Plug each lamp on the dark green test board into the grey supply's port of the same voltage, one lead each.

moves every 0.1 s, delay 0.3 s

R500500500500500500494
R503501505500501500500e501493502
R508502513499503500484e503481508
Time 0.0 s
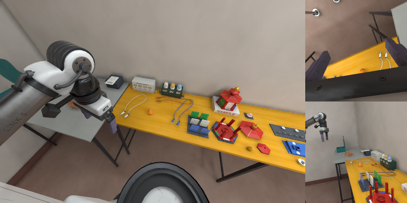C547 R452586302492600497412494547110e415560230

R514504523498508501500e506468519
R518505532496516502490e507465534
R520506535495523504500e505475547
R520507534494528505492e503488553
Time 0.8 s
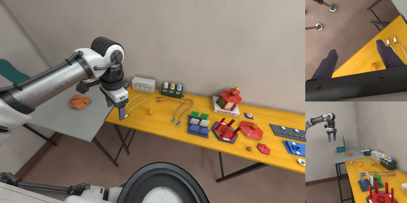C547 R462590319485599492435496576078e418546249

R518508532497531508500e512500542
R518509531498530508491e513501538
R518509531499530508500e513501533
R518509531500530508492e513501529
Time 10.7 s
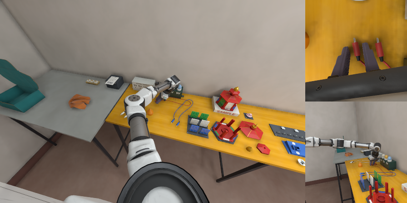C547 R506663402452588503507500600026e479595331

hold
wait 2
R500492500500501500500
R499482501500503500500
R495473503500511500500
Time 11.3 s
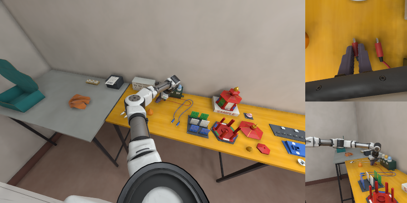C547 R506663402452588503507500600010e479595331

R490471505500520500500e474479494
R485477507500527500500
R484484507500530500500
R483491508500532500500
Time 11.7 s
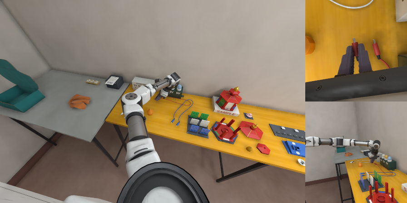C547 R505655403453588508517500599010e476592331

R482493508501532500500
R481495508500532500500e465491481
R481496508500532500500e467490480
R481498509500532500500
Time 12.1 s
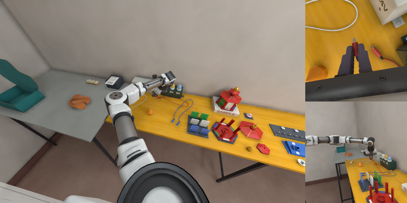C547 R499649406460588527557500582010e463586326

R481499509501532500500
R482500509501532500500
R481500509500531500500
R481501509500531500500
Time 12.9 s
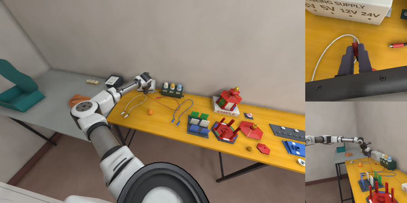C547 R484648413494588548599500512010e439584310

R497511515500510500500
R501508509500504500500
hold
hold
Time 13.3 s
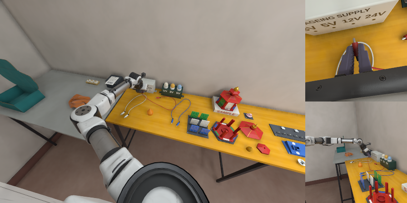C547 R478651420513588547597499475010e438587308

hold
R502504504499501503500
R504507507499501506500
R505506509499500506500
R504503509500500505500
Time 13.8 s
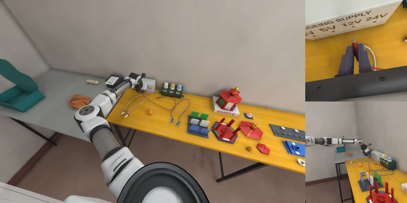C547 R478653421513587547596500473010e440589310

R503501509
R503501508500500501500
R502501507
R502501507
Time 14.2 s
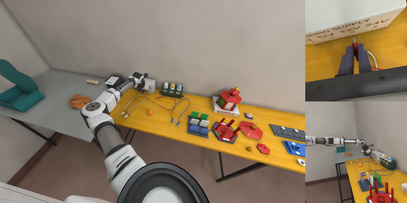C547 R479655424508589545596506472010e445588314

R502500507
R503500508
R503500509
R503500510
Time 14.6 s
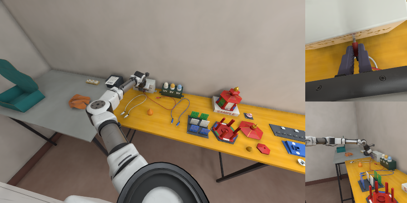C547 R480655427506589545596507473010e448589317

R503501510
hold
hold
hold
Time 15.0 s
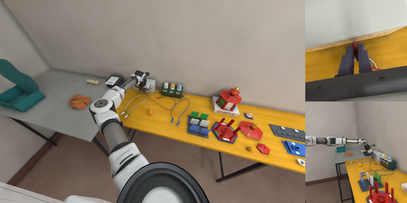C547 R481655429506590544596507472010e450589319

R502500504
R501500502
R501500500
R500500499
hold
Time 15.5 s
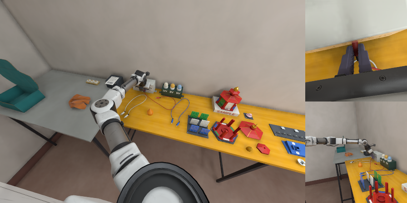C547 R481655429506590544596507473010e450589319

hold
R500500499500500500512
hold
hold
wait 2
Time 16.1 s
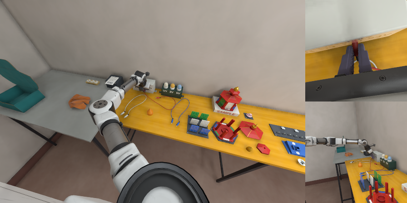C547 R481655429506589546596507473010e449589318

hold
hold
hold
R501491495
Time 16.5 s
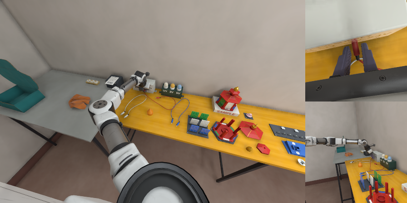C547 R481655429506589546596507473022e449590318

R503483490500498500503e491487495
R511478484500491499500e491480496
R520480481499483498507
R527487482499475498500
R529495485500470498505
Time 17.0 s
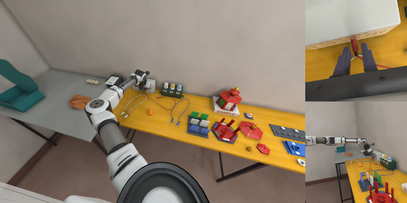C547 R482651426505589546596507475022e447587316

R530500486500468498500
R529500487500468498503
R529500487501468499500e527495518
R529501487501468499500
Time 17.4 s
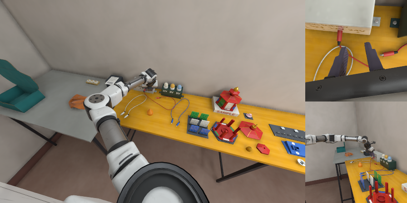C547 R491647420494589545600505505034e448581318

R529503487501468499500
R529505487501469498500
R529511487501471499500
R527515488501475499500
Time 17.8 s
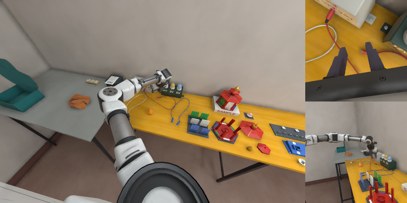C547 R504646414474589538585502553037e459579325

R517518494501483499500
R504517500500491500500
R497511503500497500500e505503501
hold
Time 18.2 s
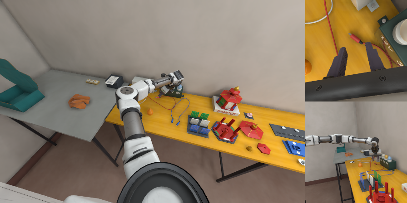C547 R516650409462588528559500581037e472583331

hold
hold
R496505502
R491511505
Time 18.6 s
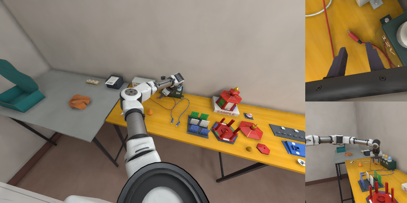C547 R515655409461588526555500584037e476586332

R486516507
R486516508500500501500
R490513507
R495510504
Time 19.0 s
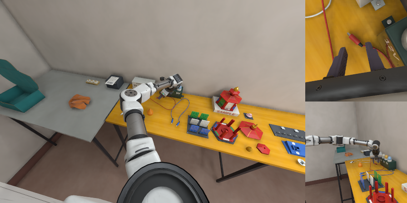C547 R514657410461588526555500583037e476587331

R498505502
R499502500
R499502500500500500463
hold
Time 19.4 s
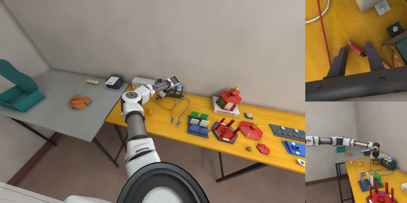C547 R509663413460588526555500583037e476590331

hold
hold
hold
hold
hold
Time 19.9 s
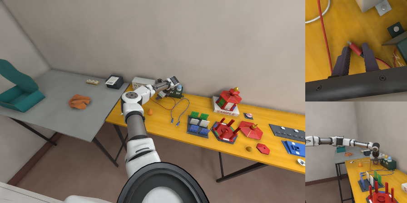C547 R509663413460588526555500584019e476591331

hold
R501493500500502499500
R502485499500507500500
R503479498500516500500
R504480496500525500500e474483492
R506483495500531500500e470483489
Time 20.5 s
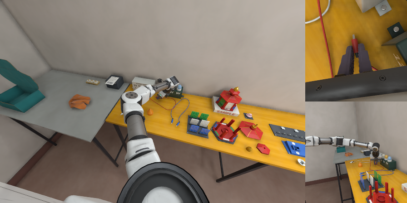C547 R509662413461588526556500583011e475590331

R508486493501533500500e468486486
R509488492501533500500e471490486
R510491491500533500500e474492486
R512492490500534500500
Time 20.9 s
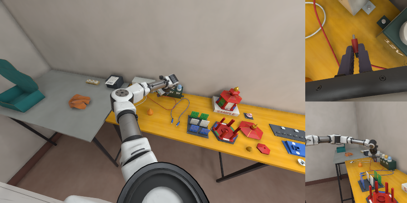C547 R511654412471588537579500562011e466584328

R512495490500534500500
R511500496500532499500
R510506502500529499500
R508511508501521500500
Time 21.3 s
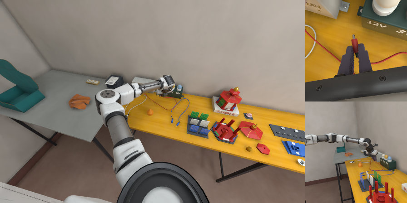C547 R515651408491588547598500519011e455581322

R506510510501513500500
R503507507500506500500
hold
hold
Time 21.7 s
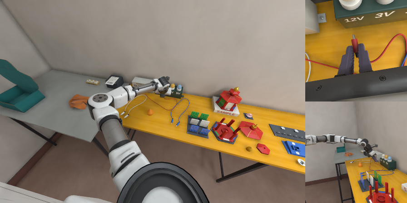C547 R519652407509588547598500481011e450583319

hold
R501503503499501500500
R503505505
R503505506
R502503506
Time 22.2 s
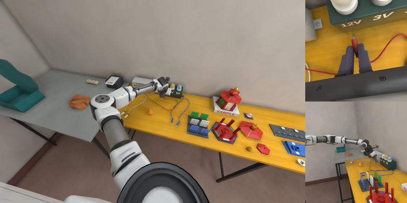C547 R520654410513588546596500474011e451584320

R502501506e506498504
R502500507
R502500507
R502501506
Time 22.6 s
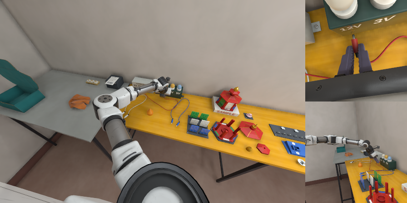C547 R521656412513588545596499473011e453585321

R502501507
R502501508
R502501509
R502501509
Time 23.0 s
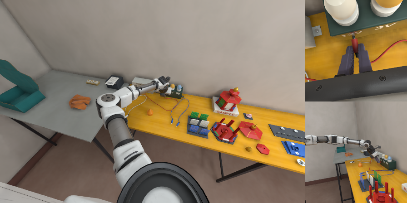C547 R522656414513588545596499473011e455586323

R502501507
R502500507501500500500
hold
hold
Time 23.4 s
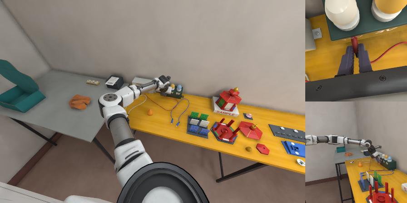C547 R522656416513589544596499473011e457586324

R501500504
R500500502
R500500500
R500500499
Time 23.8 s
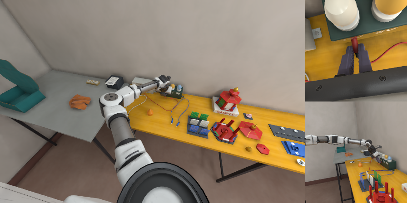C547 R522656416513589543596500473011e458586324

R500500499
hold
hold
R500500499500500500512
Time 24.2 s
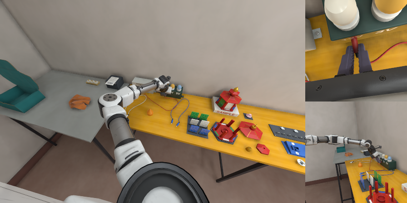C547 R522656416513588545596500473011e457586323

hold
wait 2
R499500500
hold
hold
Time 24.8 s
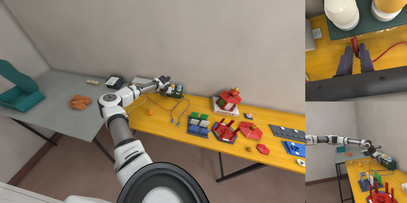C547 R522657415513588545596500473022e457586323

hold
R499492495
R499484488500498500500
R500479480500489500500
R503481475499479500500e498481500
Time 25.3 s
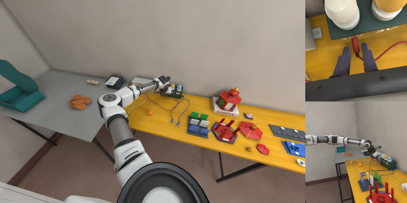C547 R522657415513588545596500473023e456586323

R504487475498471500500e507483505
R505494478498468500500
R505498481498467500500
R505499483498466500500
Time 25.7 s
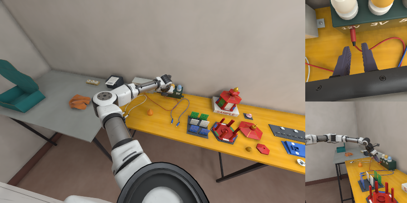C547 R522649408506588546599500487023e454580322

R505500484498466500500
R505500484498466499503e523502513
R505501484498466499500e523502511
R504500484499466499500e521504509
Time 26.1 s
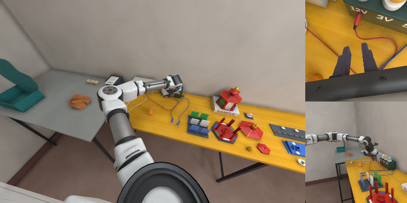C547 R524647401488589543596500527023e460577325

R504501484499467499500e521505509
R504500485499467499500
R505500485499467499500
R505499484499466499500
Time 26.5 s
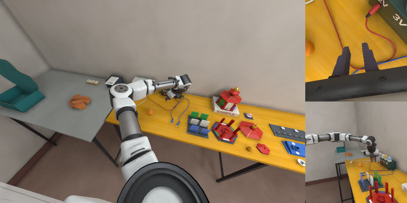C547 R526647393469591529569500573026e469579329

R505501483499466499500e514501504
R504501484499467498500e512492504
R504501485500467498500e509486503
R505501484500466499500e507492502
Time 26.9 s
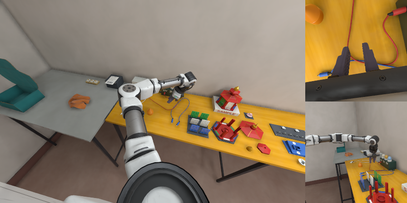C547 R528646387461591512528500596026e476581332

R505501484500466499500e504494502
R504502484500467498500
R504502485501467498500e495498499
R504504484500466499500e493501498
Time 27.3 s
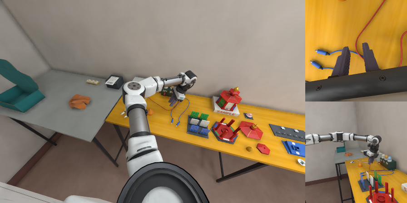C547 R530647381462592495486500599026e480579333

R505503484500466499500
R505505482501467499500
R505508479501469499500
R504512477501471499500e480509493
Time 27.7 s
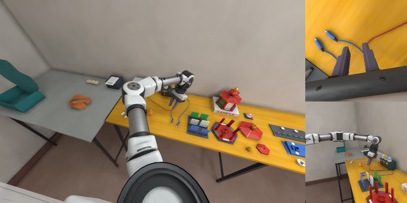C547 R532649374471593477438500578026e479579333

R501514480501480499500
R499514484500489500500
R499509491
hold
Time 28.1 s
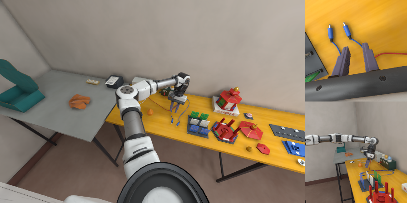C547 R534651366485594469410500544026e472582330

hold
hold
R500506496500499499500
R499512491
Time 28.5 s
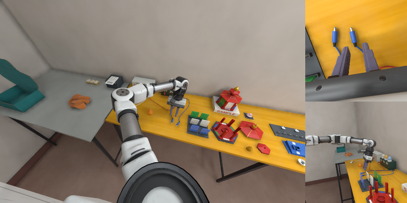C547 R533655361488594468406500535026e468584329

R497516487500498500500
R497517487
R498515490
R499511495
hold
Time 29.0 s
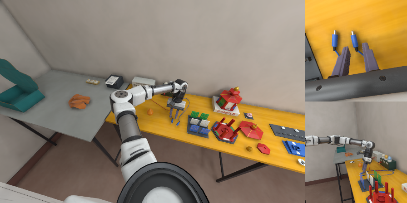C547 R533659358489594468406500533026e466586328

R500502499
hold
R500502499500500500475
hold
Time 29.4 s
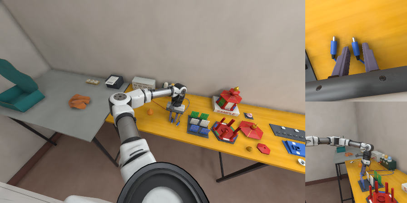C547 R532663356489594468405500532026e465589327

R499502498
hold
hold
hold
hold
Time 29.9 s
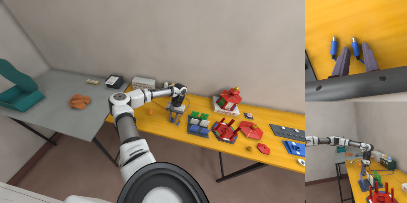C547 R532663356489594468405500532020e465589327

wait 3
R502493502
R502483504499502500500e504488503
R503473510499512500500
R505470514499522500500
